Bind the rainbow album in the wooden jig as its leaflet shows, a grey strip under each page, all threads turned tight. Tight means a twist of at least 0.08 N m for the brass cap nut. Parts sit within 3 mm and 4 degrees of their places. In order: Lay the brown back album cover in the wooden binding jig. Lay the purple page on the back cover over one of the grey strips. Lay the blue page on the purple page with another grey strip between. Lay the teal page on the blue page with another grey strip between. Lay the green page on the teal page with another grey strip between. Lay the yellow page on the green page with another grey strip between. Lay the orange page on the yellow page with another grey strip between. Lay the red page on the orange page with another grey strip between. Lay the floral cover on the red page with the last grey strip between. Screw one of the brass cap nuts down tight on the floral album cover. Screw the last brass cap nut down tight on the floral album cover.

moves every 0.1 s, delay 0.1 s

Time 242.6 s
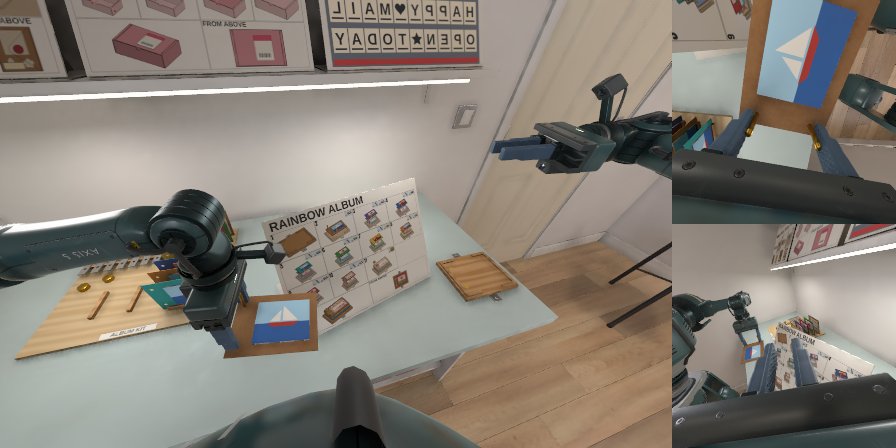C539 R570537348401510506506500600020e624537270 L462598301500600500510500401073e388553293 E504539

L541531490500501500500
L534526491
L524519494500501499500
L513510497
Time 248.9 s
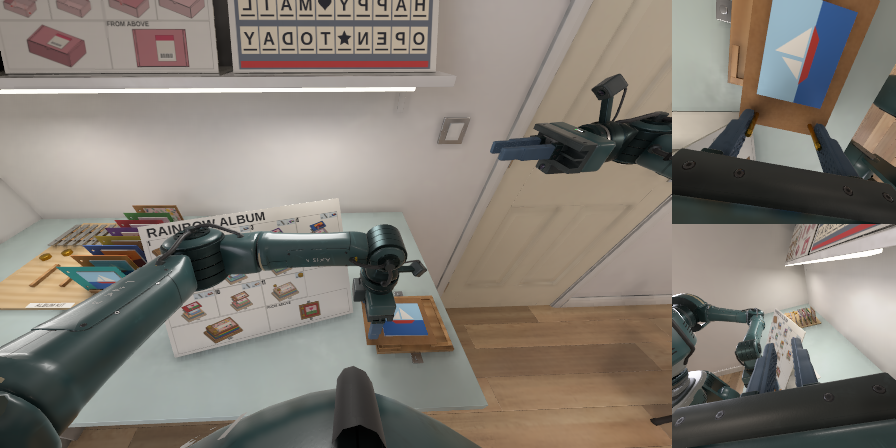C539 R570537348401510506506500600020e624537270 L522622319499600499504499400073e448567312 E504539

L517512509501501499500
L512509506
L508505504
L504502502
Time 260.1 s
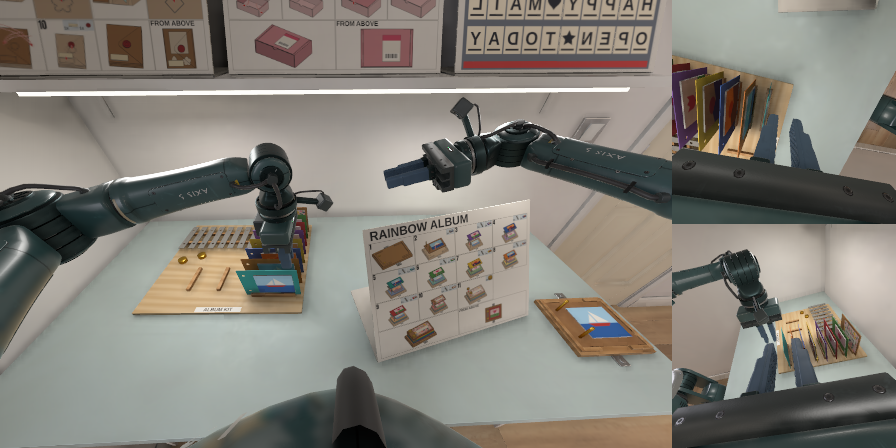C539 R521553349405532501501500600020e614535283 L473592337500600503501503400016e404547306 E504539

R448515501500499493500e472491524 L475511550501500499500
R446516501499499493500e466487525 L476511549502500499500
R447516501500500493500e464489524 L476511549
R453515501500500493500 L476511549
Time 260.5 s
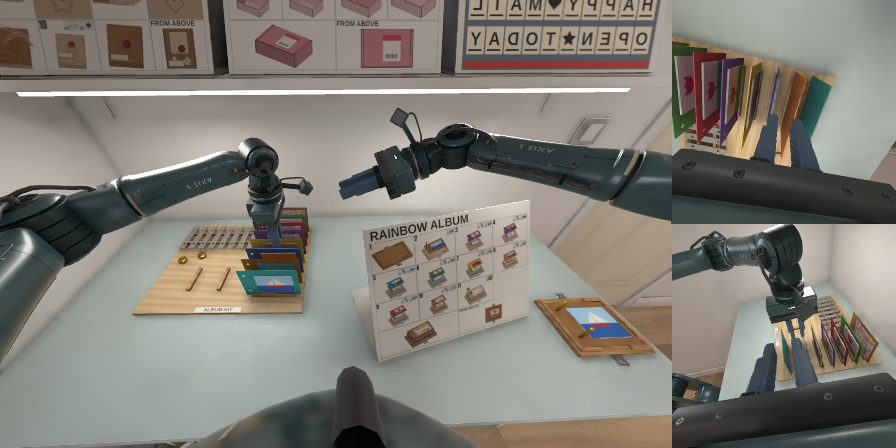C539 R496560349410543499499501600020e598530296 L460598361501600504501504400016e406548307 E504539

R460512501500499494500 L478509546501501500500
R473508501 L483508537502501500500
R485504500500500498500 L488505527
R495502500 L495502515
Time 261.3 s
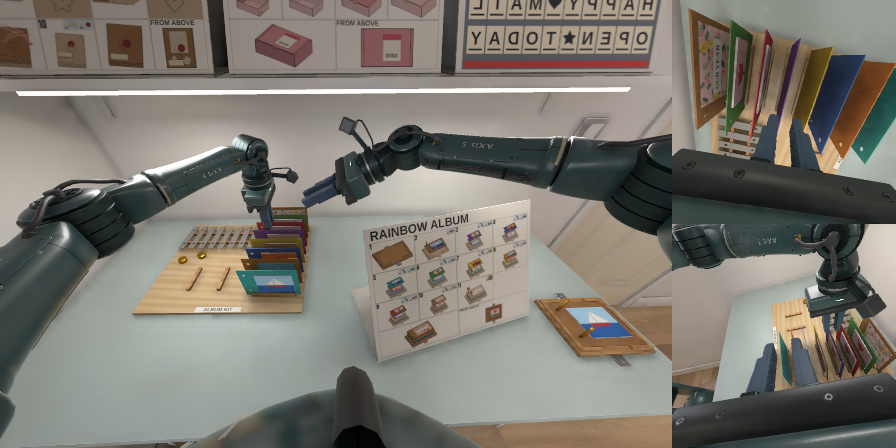C539 R483564349413548498499501600020e587528301 L451601378500600505500505400016e413548310 E504539

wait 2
L501503500
L501507501501500500500
L501513501502500500500
L502517502
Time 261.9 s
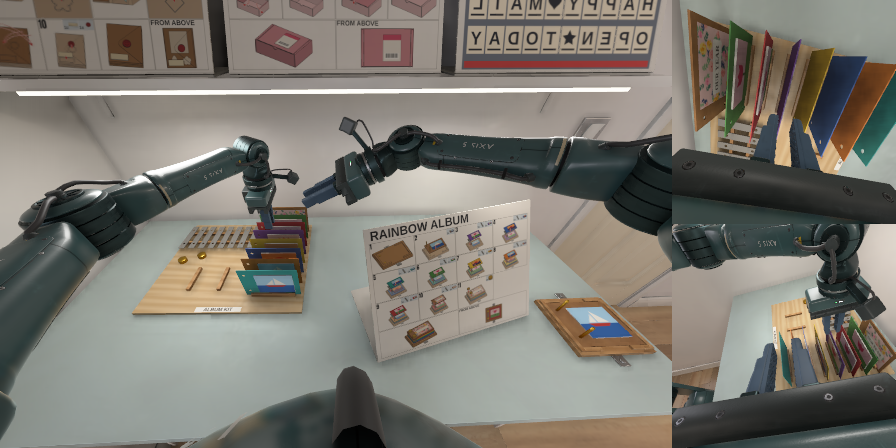C539 R483564349412548498499501600020e587528301 L452603379500600506500506400016e413549310 E504539

L501520502501500500500
L501521502
L500520501
L501517501
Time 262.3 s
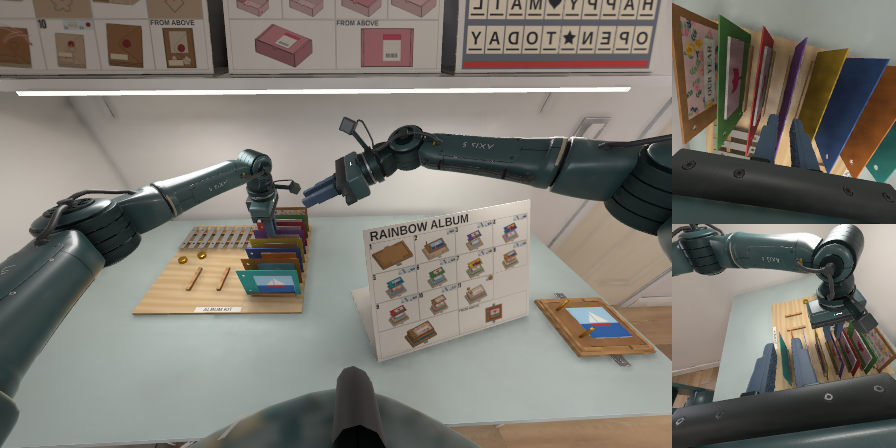C539 R483564349412548498499501600020e587528301 L452611379500600508500508400016e414552310 E504539

L500511501
L500504501
hold
L500500499500500500484
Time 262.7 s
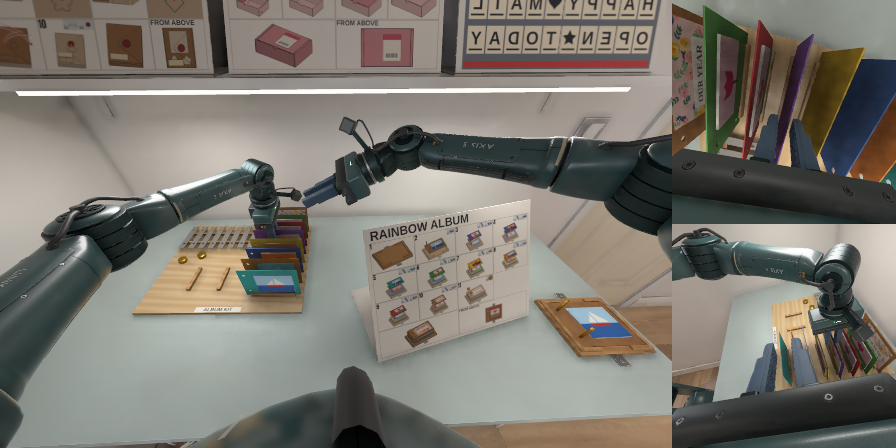C539 R484564349413548498499501600020e588528301 L452615380500600508500508400016e415555310 E504539

hold
hold
hold
L500500501
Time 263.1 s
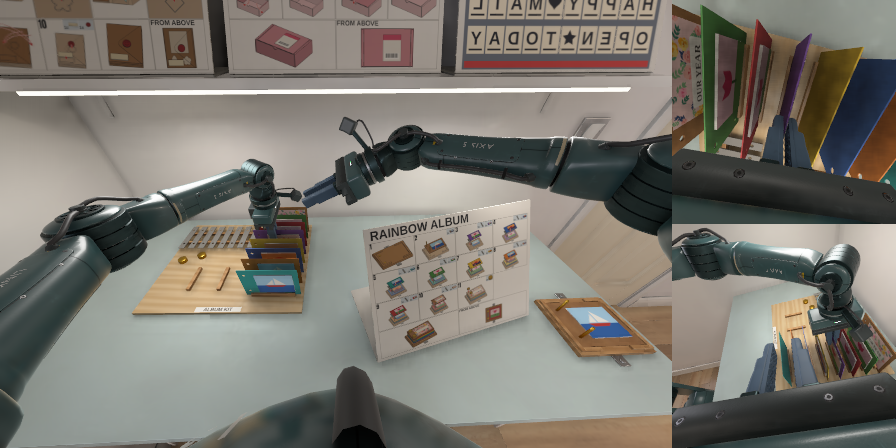C539 R484564349412548498499501600020e587528301 L452615379500600507500507400004e415555310 E504539

hold
hold
hold
L500497501
L499493501
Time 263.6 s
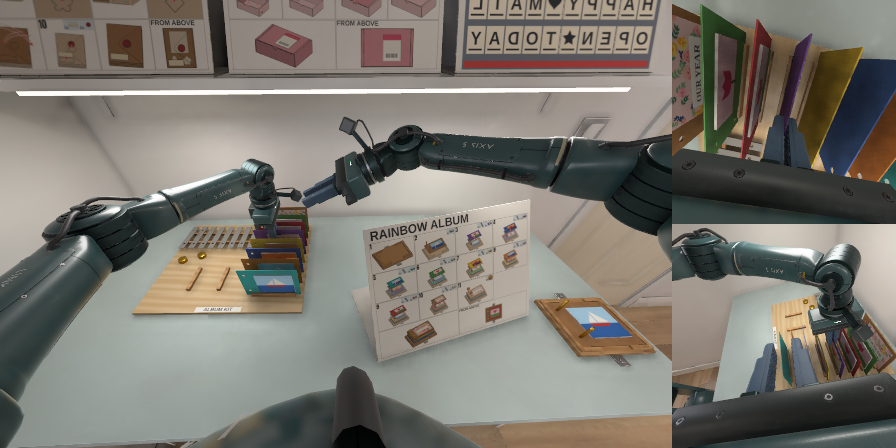C539 R483564349412548498499501600020e587528301 L452615379500600507500507400003e415554310 E504539

R501500501 L494487501
R502499501 L486483501
R502499501 L470483501
L456486499
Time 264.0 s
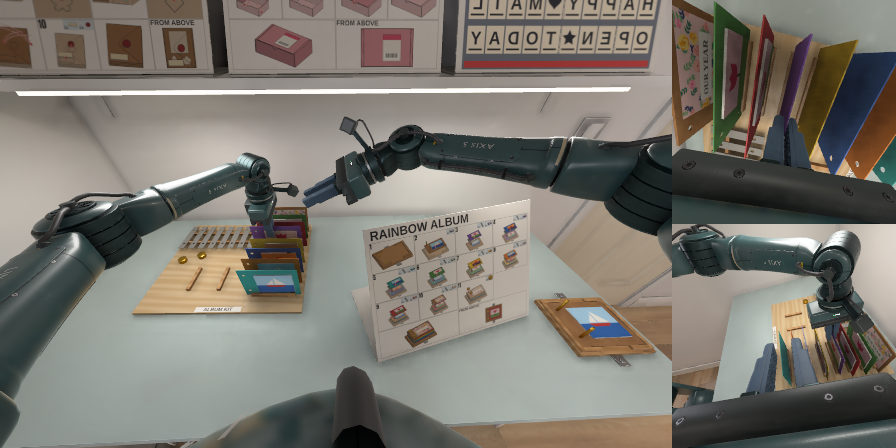C539 R484564350412548498499501600020e588528301 L448610380500600508500508400003e410552309 E504539

L448487499500500499500
L446486500
L445486500
L446487498
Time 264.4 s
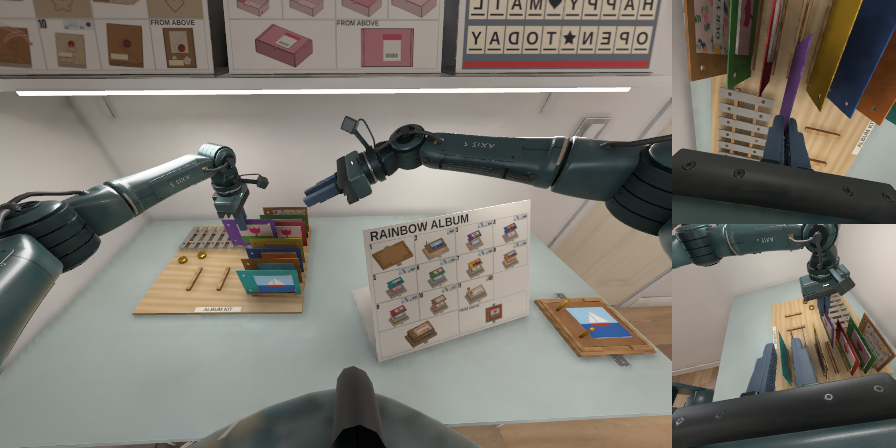C539 R484564350412548498499501600020e588528301 L429605380501600508500508400003e402549304 E504539

L449489492500500499500
L453489484500500498500
L459491473499500497500
R500500500 L463492464499500497500
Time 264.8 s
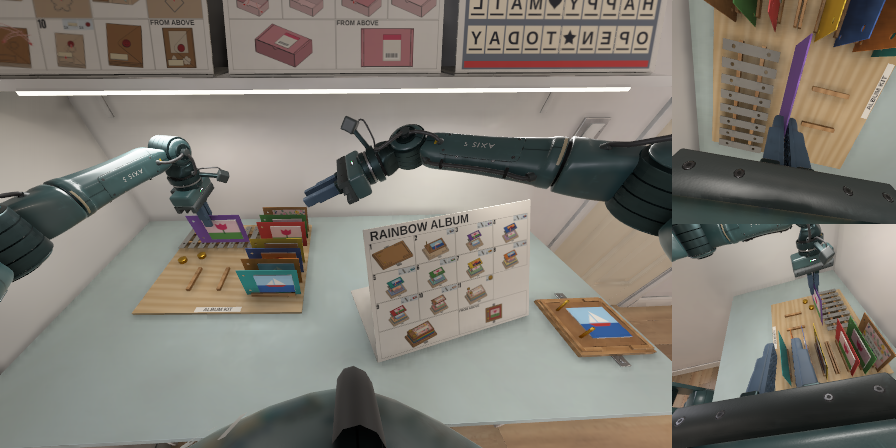C539 R484564350412548498499501600020e588528301 L407600376502600508500508400003e392547297 E504539

L466494457499500496500
L468494455499500495500
L469495454498500495500
L472495456498500495500
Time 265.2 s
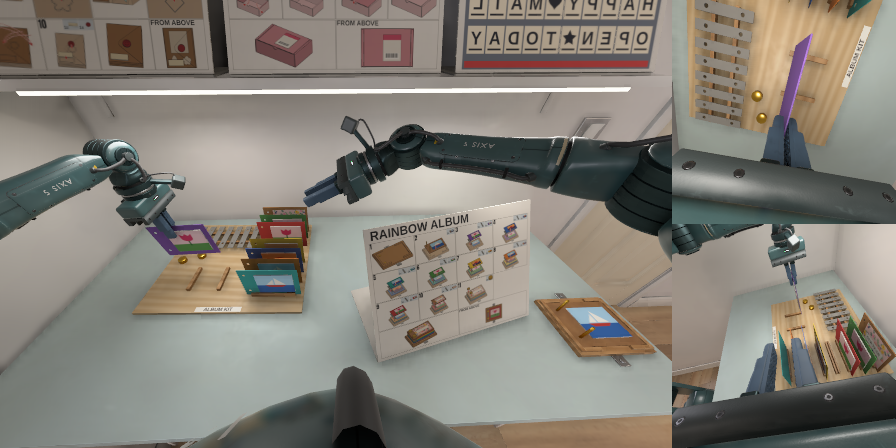C539 R484564350412548498498501600020e588529301 L392597359507599507500507400003e377546281 E504539

L481494461498500494500
L493492469498500494500
L510491479499500495500
L526490488499500495500
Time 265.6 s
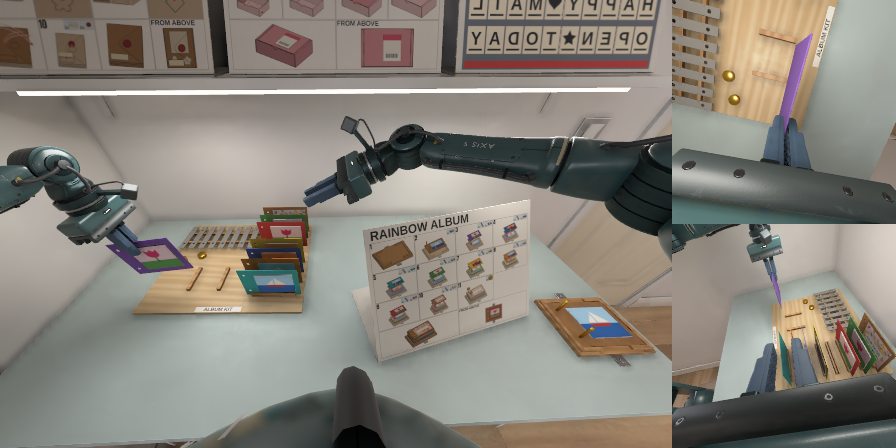C539 R484564350412548498498501600020e588529301 L384594342516599505501505400003e369544263 E504539

L540488497498501495500
L550487503498501495500e504497514
L555487506499500496500
L556487507499500496500
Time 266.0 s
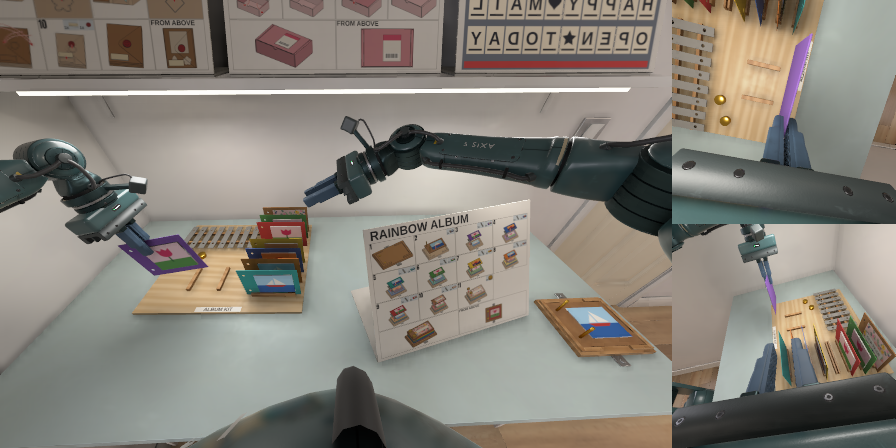C539 R484564350413548498499501600020e588528301 L402589341523597503501503400003e370543267 E504539

L556487507499500495500
L555487507499500494500
L555486506499500495500
L556486506499500495500
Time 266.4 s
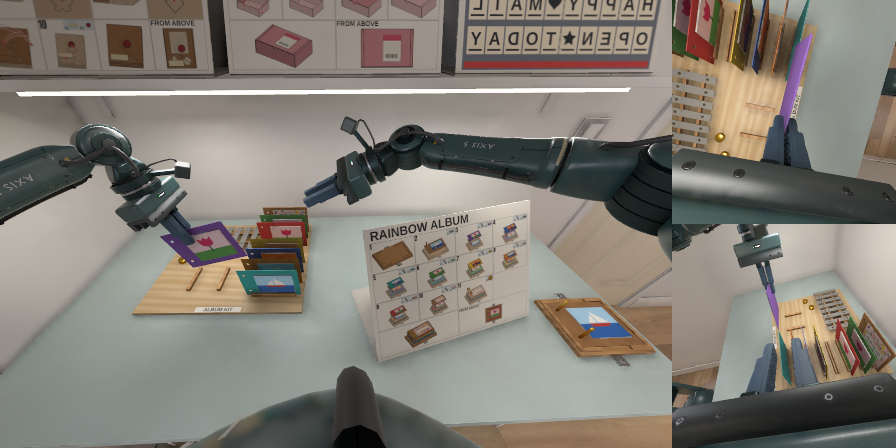C539 R484564350413548498499501600020e588529301 L426583343530595502501502400003e376544278 E504539

L555487506500500495500
L553488506500500495500
L546489505499500496500e518497523
L536491505499500496500e516495519
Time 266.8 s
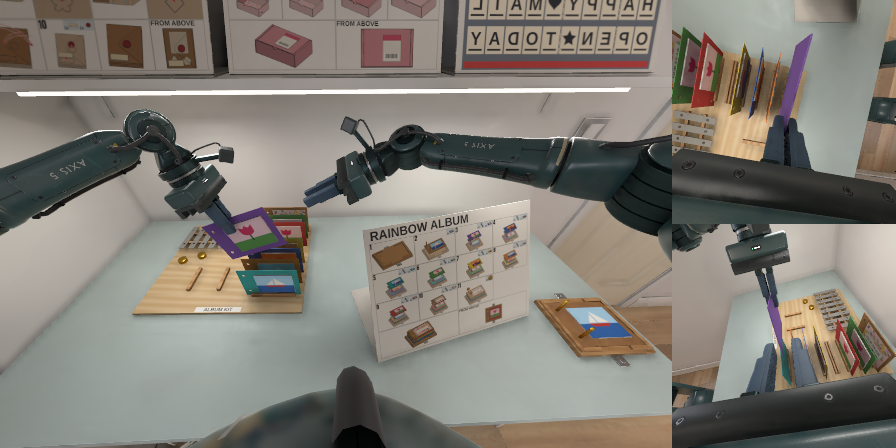C539 R484564350413548498499501600020e588529301 L449578346536593501501501400003e384543290 E504539

L522494503
L510498501
hold
hold
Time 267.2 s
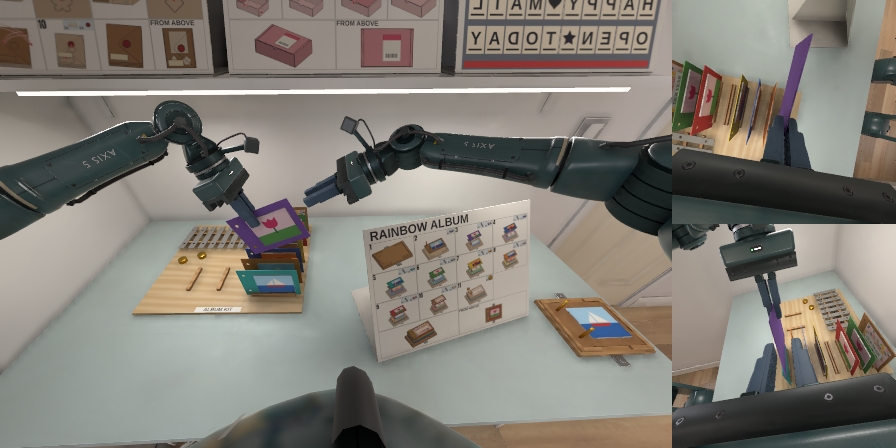C539 R484564350413548498499501600020e588528301 L457575347539592500501500400003e387542293 E504539

hold
R497502497
R494505494
R489509491499499500500
R486511491498500500500
